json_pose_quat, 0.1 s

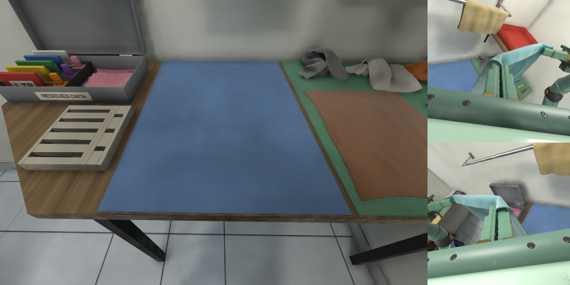R 553 -99 567, 65 70 -30, 63 -71 -31, 2. L 542 108 563, 64 -71 -29, -64 -71 30, 2. Base. Head 0 49. Camera 307 0 295, 66 0 -75, 0 -100 0
{"right": {"position": [0.553, -0.099, 0.567], "rotation": [0.323, -0.781, -0.199, -0.496], "gripper": 0.002}, "left": {"position": [0.542, 0.108, 0.563], "rotation": [0.323, 0.778, -0.204, 0.499], "gripper": 0.002}, "base": [0.000, 0.000, 0.000], "head": [0.000, 0.852]}

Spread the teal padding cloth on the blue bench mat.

{"right": {"position": [0.555, -0.099, 0.562], "rotation": [0.324, -0.783, -0.197, -0.493], "gripper": 0.000}, "left": {"position": [0.544, 0.108, 0.558], "rotation": [0.324, 0.780, -0.203, 0.495], "gripper": 0.000}, "head": [0.000, 0.850]}
